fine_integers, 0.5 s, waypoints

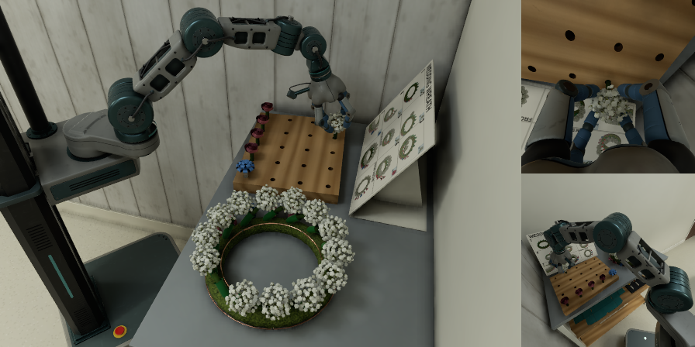R 709 -312 97, 30 -17 -94, 93 28 24, 50, tips 0 -33 158, 35 0 158, 0 36 157, -36 0 157. Base. Camera -19 -1117 796, 38 66 -65, 86 -51 -2
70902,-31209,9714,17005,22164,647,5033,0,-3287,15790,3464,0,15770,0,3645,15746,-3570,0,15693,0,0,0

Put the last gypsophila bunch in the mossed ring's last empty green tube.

70916,-31230,9704,17002,22163,648,3119,0,-1554,15080,844,0,14682,0,1167,14721,-1060,0,14708,-2,-1,-1
